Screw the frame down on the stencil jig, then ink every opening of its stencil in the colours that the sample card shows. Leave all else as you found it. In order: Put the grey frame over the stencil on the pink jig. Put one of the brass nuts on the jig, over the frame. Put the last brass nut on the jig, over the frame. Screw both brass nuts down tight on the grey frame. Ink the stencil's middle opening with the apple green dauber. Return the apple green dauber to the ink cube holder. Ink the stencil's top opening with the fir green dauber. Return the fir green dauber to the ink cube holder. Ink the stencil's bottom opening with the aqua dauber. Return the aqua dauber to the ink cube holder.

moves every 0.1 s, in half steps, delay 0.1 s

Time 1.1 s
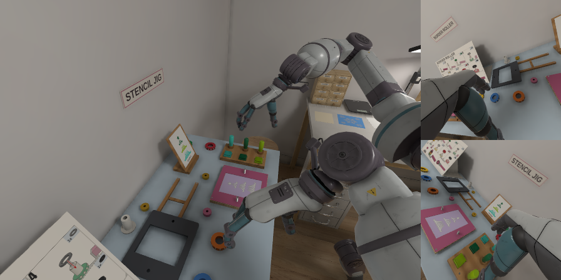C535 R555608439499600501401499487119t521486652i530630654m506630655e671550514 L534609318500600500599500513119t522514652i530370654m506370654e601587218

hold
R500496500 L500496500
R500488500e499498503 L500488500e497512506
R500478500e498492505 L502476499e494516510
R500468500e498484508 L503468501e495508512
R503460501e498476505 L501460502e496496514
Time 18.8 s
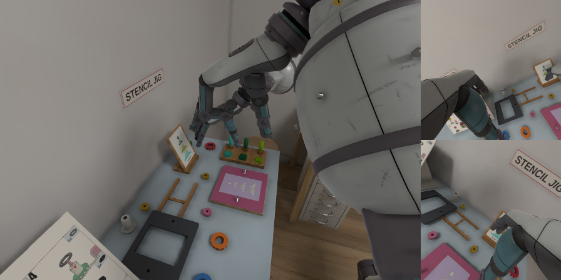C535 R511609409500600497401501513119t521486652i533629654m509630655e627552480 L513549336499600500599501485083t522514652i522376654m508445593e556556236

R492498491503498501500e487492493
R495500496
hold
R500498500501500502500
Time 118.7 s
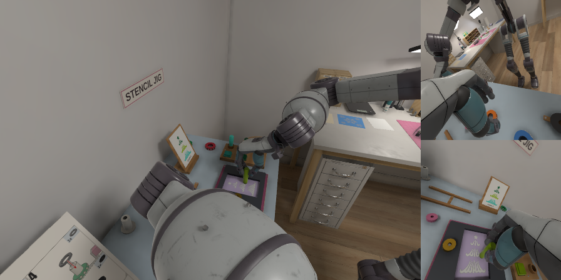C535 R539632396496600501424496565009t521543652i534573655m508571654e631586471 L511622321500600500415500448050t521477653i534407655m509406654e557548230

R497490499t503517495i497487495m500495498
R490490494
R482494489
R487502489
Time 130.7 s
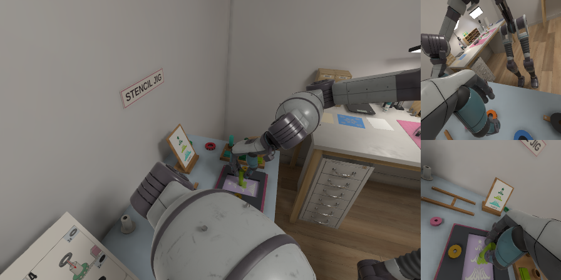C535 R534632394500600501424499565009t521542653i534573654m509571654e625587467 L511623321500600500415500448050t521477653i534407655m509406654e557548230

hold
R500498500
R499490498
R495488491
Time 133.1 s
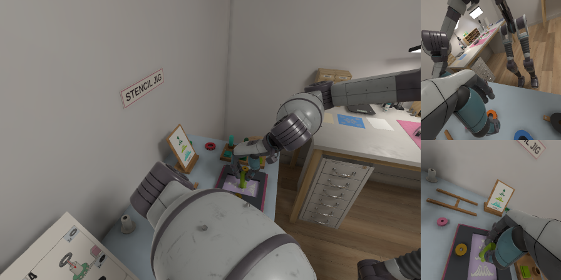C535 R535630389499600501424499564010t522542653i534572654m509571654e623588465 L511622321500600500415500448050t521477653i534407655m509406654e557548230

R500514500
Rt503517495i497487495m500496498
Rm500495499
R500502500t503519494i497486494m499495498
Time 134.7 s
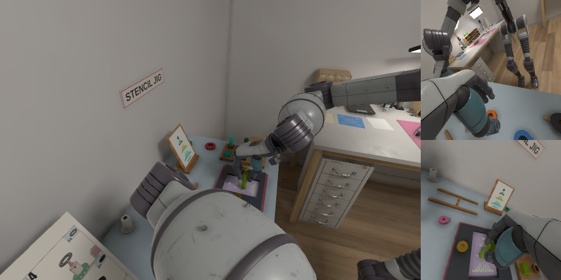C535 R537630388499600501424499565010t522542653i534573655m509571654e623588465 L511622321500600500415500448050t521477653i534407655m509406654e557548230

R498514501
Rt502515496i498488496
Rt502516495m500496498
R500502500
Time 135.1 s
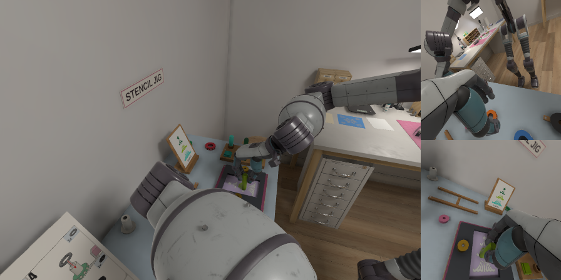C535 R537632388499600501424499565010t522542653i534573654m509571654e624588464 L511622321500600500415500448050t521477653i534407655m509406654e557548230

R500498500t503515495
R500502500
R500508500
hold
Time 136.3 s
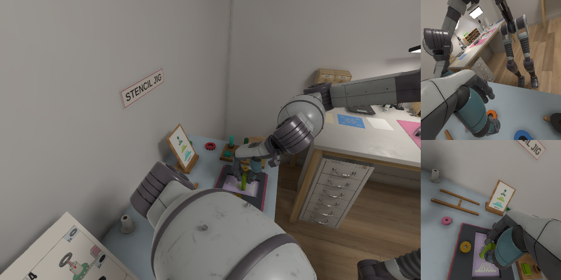C535 R536630386500600501424499565009t522542653i534573654m509571654e622589463 L511622321500600500415500448050t521477653i534407655m509406654e557548230

R501512502t502509497i498492497m500498499
R500508500
Rt502512497i498491497m500498499
R499502498t503517495i498489496m500496499
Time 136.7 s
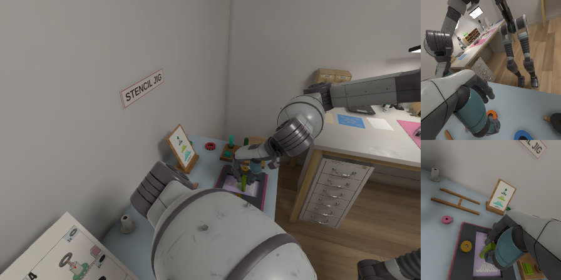C535 R536632386499600501424499565010t521541653i534573654m509571654e622589463 L511622321500600500415500448050t521477653i534407655m509406654e557548230

R500498500t504521493i497487495m500494498
R500502500
R500506500
R502508499t503519494
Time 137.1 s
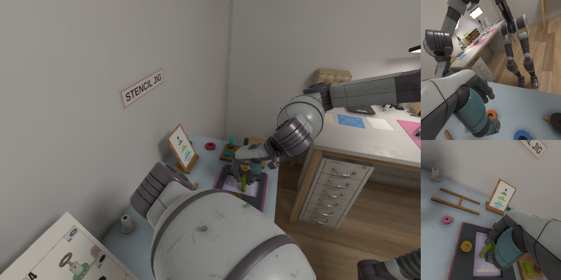C535 R535632386500600501424499565009t522542653i533573654m509571654e621589463 L511623321500600500415500448050t521477653i534407655m509406654e557548230

R502506499
R500498500
R498484501
R500462509
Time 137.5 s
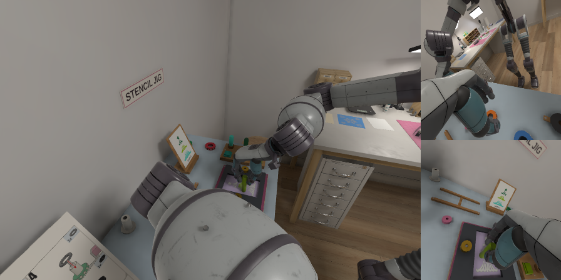C535 R536632386499600501424499565010t522542653i533573654m509571654e622589463 L511622321500600500415500448050t521477653i534407655m509406654e557548230

R503446514t503518495m500495498
R504460511i498488496
R503482505
Rt502516495
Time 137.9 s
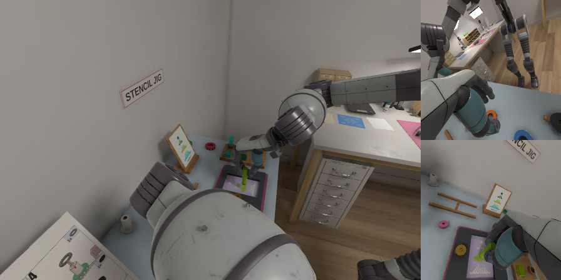C535 R536623388499600501424499564010t522542653i533573654m509571654e621586464 L511622321500600500415500448050t521477653i534407655m509406654e557548230

Rt502515495i498488496m500496498
Rt502513496i498489496
Rm500497498
R505496518t502512496e510486513
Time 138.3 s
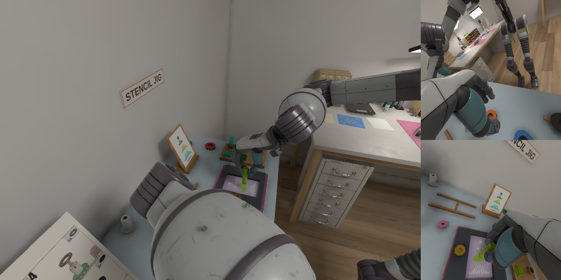C535 R536623388500600501424499565010t522542653i534573655m509571654e622586465 L511623321500600500415500448050t521477653i534407655m509406654e557548230

R516490549i498490496e534474536
R520486569t502513496e550470548
R520490564t502515495i498489496m499496499e551476542
R513492543t502518494i497488495m499495498
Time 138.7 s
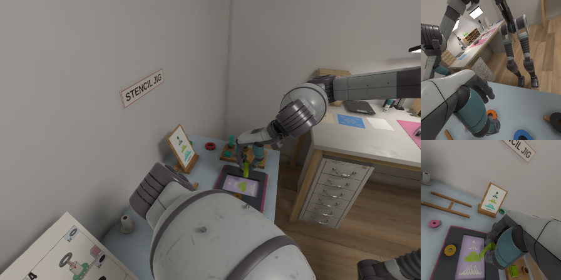C535 R539622396500600501424499565010t522542653i534573654m509571654e627582471 L511623321500600500415500448050t521477653i534407655m509406654e557548230

R506494519i497487495m500494498
Rt503518494
hold
hold
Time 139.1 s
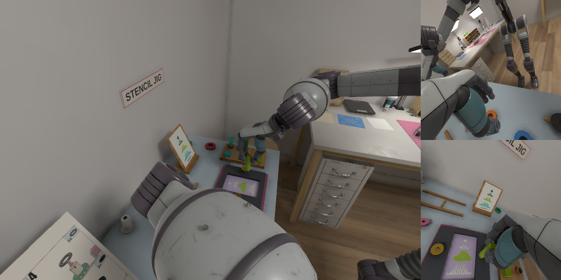C535 R541620402500600501424499565010t521542653i534573654m509571654e632580474 L511623321500600500415500448050t521477653i534407655m509406654e557548230

R515500531
R532500562
R547500588
R554500600e602448560
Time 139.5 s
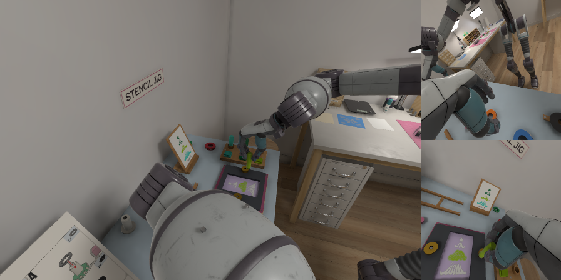C535 R543620407500600501424499564010t522542653i534573654m509571654e638578478 L511623321500600500415500448050t521477653i534407655m509406654e557548230

R555500607e610436558
R555500607e612432549
R555502602e612434540
R552508597500502500500e603436532
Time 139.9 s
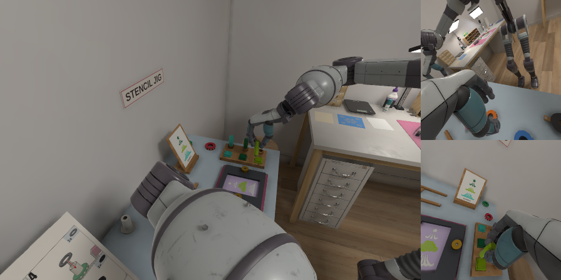C535 R554621428500600501423499564010t522542653i534573654m509571654e660566489 L511622321500600500415500448050t521477653i534407655m509406654e557548230

R536526569e570458518
R519538538
R507534512
hold
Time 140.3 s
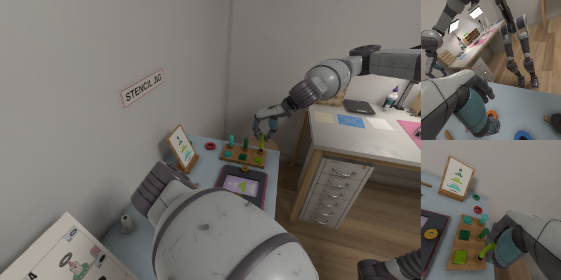C535 R562625443499600501424499565010t522542653i534573654m509571654e675557494 L512622321500600500415500448050t521477653i534407655m509406654e557548230

hold
hold
R502502499503500501500
R501506502
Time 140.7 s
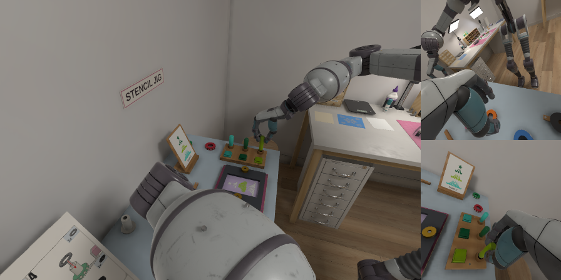C535 R563627443500600501424499565010t522542653i534573654m509571654e676557494 L511622321500600500415500448050t521477653i534407655m509406654e557548230

R501508502503500501500
R500508500
R500508500
R500508500
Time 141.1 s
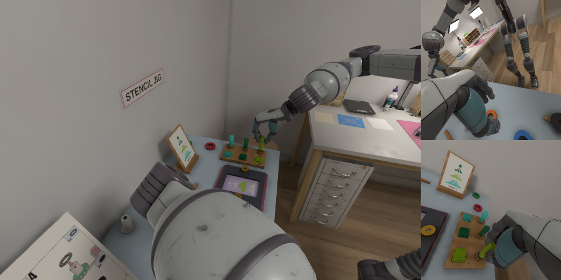C535 R563628443499600503424497565010t522542653i534573654m509571654e676558494 L511623321500600500415500448050t521477653i534407655m509406654e557548230

R500508500
R500508500
R500508500
R500508500
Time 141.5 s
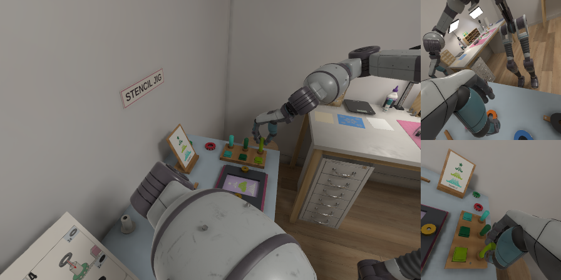C535 R563630444499600503424497565010t522542653i534573654m509571654e675559493 L511622321500600500415500448050t521477653i534407655m509406654e557548230

R500506500
hold
hold
R502506499
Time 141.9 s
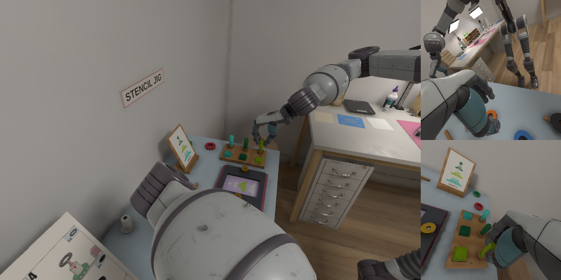C535 R563631444499600503424497565010t522542653i534573654m509571654e675559493 L511622321500600500415500448050t521477653i534407655m509406654e557548230

R502512499
R500514500
R498512501
hold
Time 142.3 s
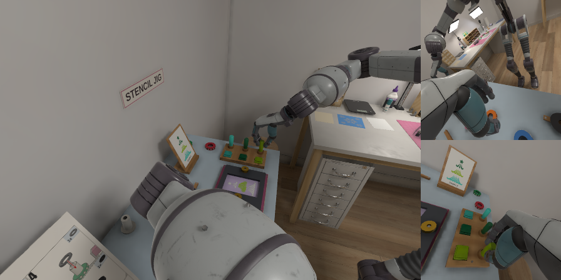C535 R563633444499600503424497565010t522542653i534573654m509571654e675560493 L511622321500600500415500448050t521477653i534407655m509406654e557548230

hold
hold
Rt502513496i498491497m499496498
Rt501504499i499497499m500499499
Rt500499500i500501500m500501500
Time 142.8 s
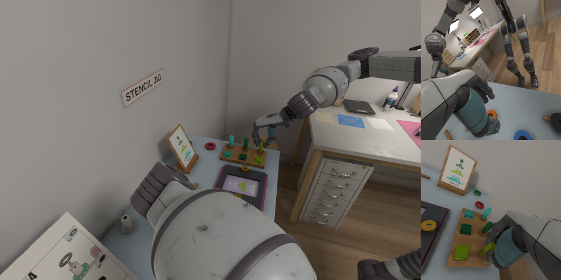C535 R563634444499600503424497565010t522542653i534573654m509571654e675560493 L511622321500600500415500448050t521477653i534407655m509406654e557548230

hold
Rt500499500m500501500
Ri500501500m500501500
Rt500498500i500503500m500503500
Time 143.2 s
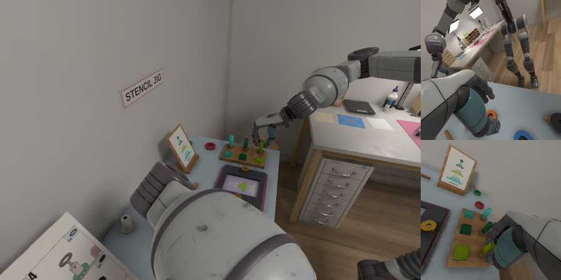C535 R563634444499600503424497565014t522540653i534575654m509572654e675560493 L511622321500600500415500448050t521477653i534407655m509406654e557548230

Rt500493500i500507500m500510500
Rt500489500i500510500m500514500
Rt500488500i500511500m500513500
Rt500491500i500509500m500509500
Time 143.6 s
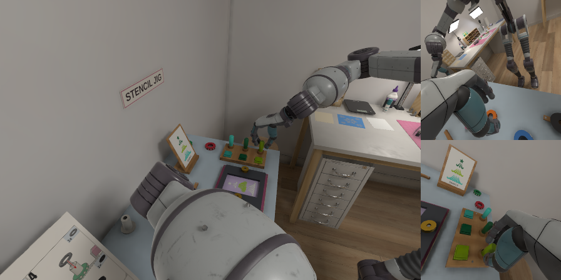C535 R563634444499600503424497565028t521533653i534582654m509582654e675560493 L511622321500600500415500448050t521477653i534407655m509406654e557548230

Rt500496500
hold
hold
hold
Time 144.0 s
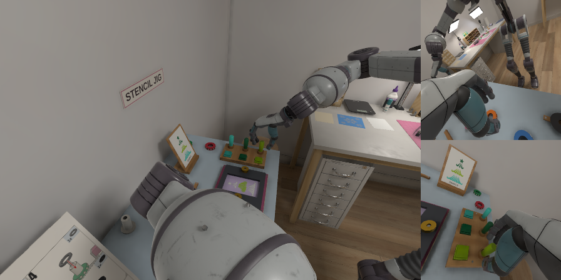C535 R563634444499600503424497565045t521525653i534591654m509591654e675560493 L511622321500600500415500448050t521477653i534407655m509406654e557548230

hold
R500494500
R500474500497500499500
R496454500496500497500
R478450506496500497500
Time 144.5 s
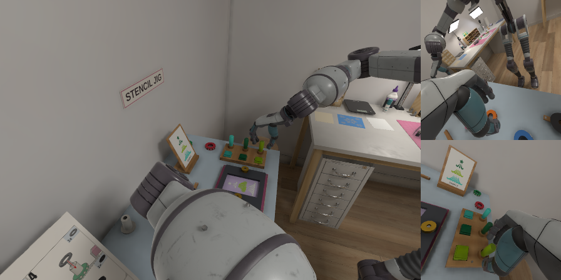C535 R563632444499600503424498565045t521525653i534591654m509591654e675559493 L511623321500600500415500448050t521477653i534407655m509406654e557548230

R458462512496500497500
R439480518
R430498518e457518492
R438512516
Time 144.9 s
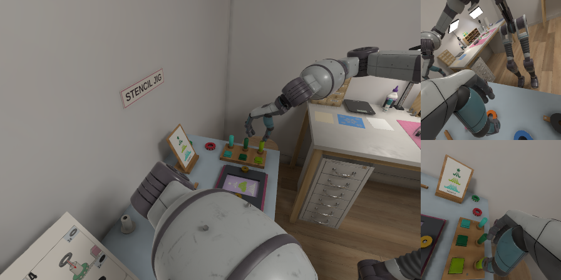C535 R556624446501600500424500565045t521525653i534591654m509591654e671559493 L511622321500600500415500448050t521477653i534407655m509406654e557548230

R454516512
R478514506
hold
hold
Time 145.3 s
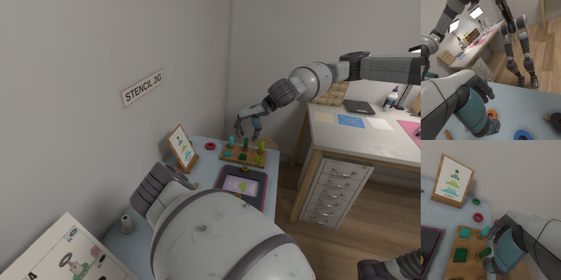C535 R545626448501600500424501565045t521525653i534591654m509591654e664563491 L511623321500600500415500448050t521477653i534407655m509406654e557548230

hold
R504516503t500503500i500499500m500498500
R506532506t500506500i500495500m500495500
R505538504t500509500i500492500m500492500
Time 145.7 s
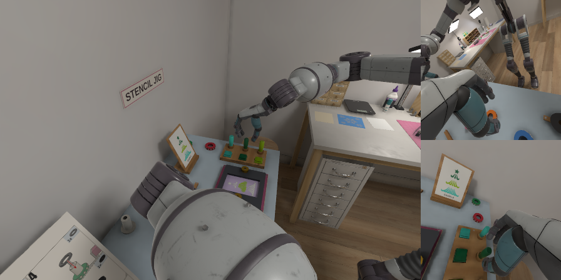C535 R546627448501600500424500565044t521526653i534591654m509590654e665563491 L511622321500600500415500448050t521477653i534407655m509406654e557548230

R502532503t500510500i500490500m500490500
R500520500t500510500i500489500m500489500
Rt500510500i500489500m500489500
Rt500508500i500495500m500495500
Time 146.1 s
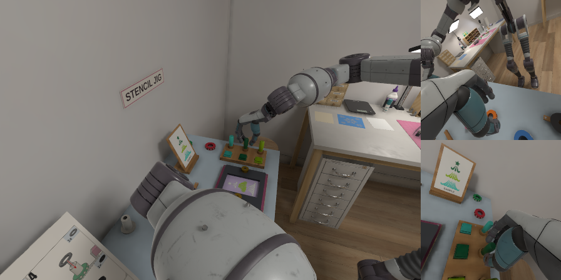C535 R546634449501600500424500565022t521537653i534579655m509579654e665565491 L511622321500600500415500448050t521477653i534407655m509406654e557548230

Rt500499500i500495500m500496500
Rt501510496i498494497m499495497
Rt503522492i497488496m499490495
Rt503527490i497488495m499490495
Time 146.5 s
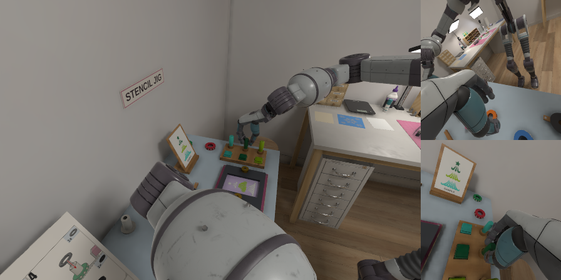C535 R546634449501600500424500565012t521541653i534573655m509572654e665565491 L511622321500600500415500448050t521477653i534407655m509406654e557548230

Rt503526490i498486495
Rm500490495
hold
Rt503523491
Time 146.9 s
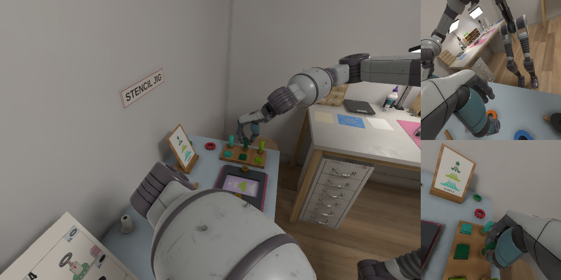C535 R546634449501600500424500565009t522544652i534574655m509571653e665565491 L511622321500600500415500448050t521477653i534407655m509406654e557548230

R500496500t502522492i497486495m499491496
R500478500
R499458498t502520492i497487495m499492496
R496448489t502519493
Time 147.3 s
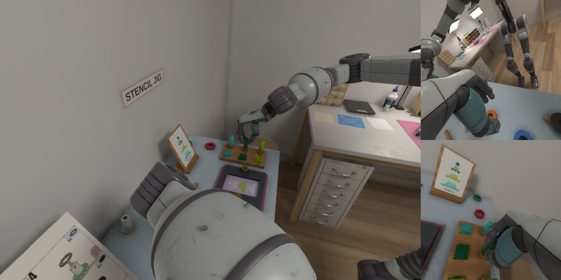C535 R546632449501600500424500565009t522544652i535574655m509571653e665565491 L511623321500600500415500448050t521477653i534407655m509406654e557548230

R493454474m500493497
R484476447
R476498429t502520492e444528481
R478520437
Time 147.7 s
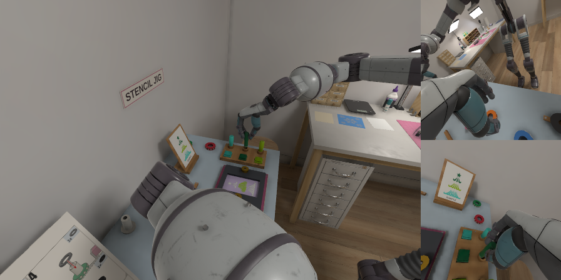C535 R545623444500600500424500565009t521544652i534574654m509571653e662565490 L511622321500600500415500448050t521477653i534407655m509406654e557548230

R486530459
R495526482t502521492i497486495m499492496
R500516496t503522492m499491496
R501508502
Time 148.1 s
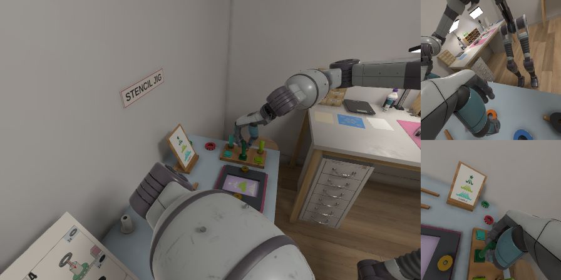C535 R541628434501600500424500565009t521544652i534574654m509571653e654570487 L511623321500600500415500448050t521477653i534407655m509406654e557548230

R502510499t503523491i497485494
hold
hold
hold
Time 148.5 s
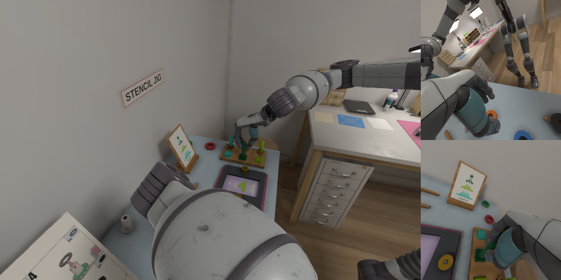C535 R542629434500600500424500565008t521544652i534574654m508571653e654571487 L511622321500600500415500448050t521477653i534407655m509406654e557548230

hold
R500504500
R500500500
R500492500
R498484497
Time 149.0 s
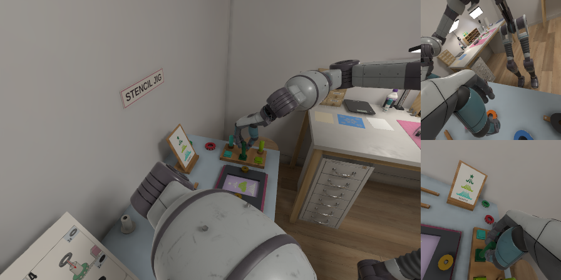C535 R542629434501600500424500565008t521544652i534574654m508571653e654571487 L511623321500600500415500448050t521477653i534407655m509406654e557548230

R494470478501500506500
R492464452503500510500
R482472423e444522474
R474488400e419534458
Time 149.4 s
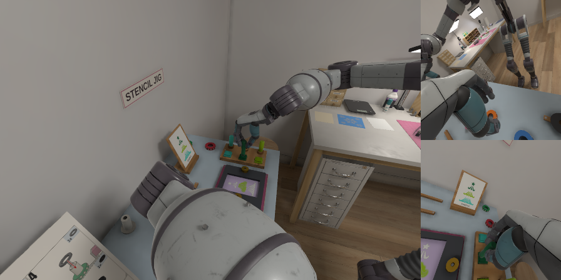C535 R540623428496600501424496565008t521544652i534574654m508571653e652571486 L511622321500600500415500448050t521477653i534407655m509406654e557548230

R468498390e406540447
R467500388e407542440
R470508398e417540438
R476520412e434536443
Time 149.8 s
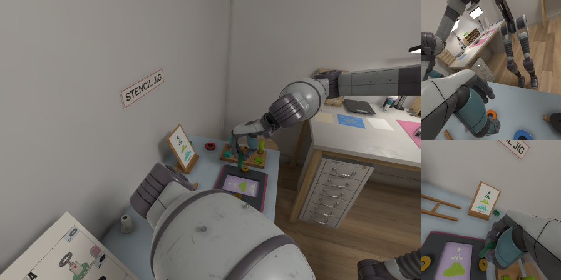C535 R534622406496600501424496565008t521544652i534574654m508571653e634579476 L511623321500600500415500448050t521477653i534407655m509406654e557548230

R488538445
R494546478501498502500
R501534497t502523491i497484494
hold
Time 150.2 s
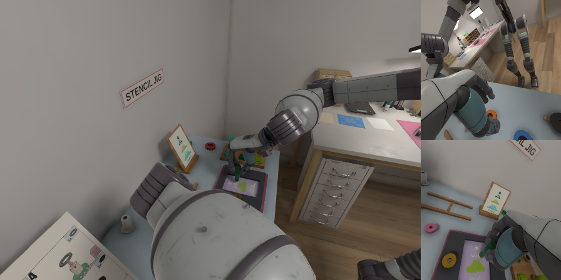C535 R531630396496600502424496565008t521544652i534574654m508571653e626585467 L511623321500600500415500448050t521477653i534407655m509406654e557548230

hold
hold
R498506501502500499500
R498512501
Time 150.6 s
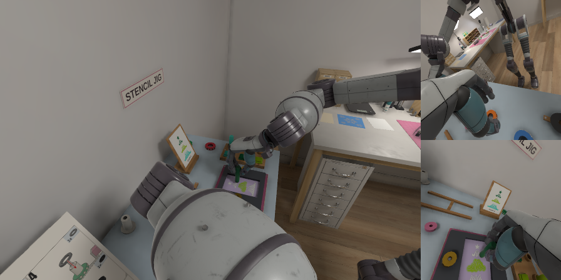C535 R531630396496600502424495564008t521544652i534574654m508571653e626586468 L511622321500600500415500448050t521477653i534407655m509406654e557548230

R498514501502500499500
R500510500
R500506500
hold
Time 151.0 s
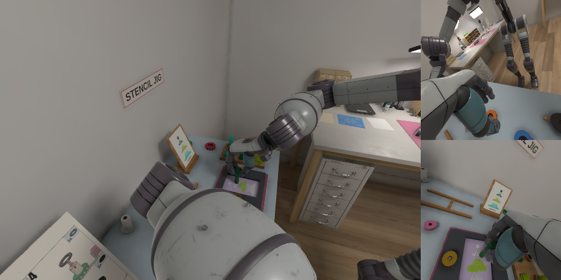C535 R531632396496600503424495564008t521544652i534574654m508571653e626587467 L511622321500600500415500448050t521477653i534407655m509406654e557548230

R500500500
R500498500
R500502500
R500508500
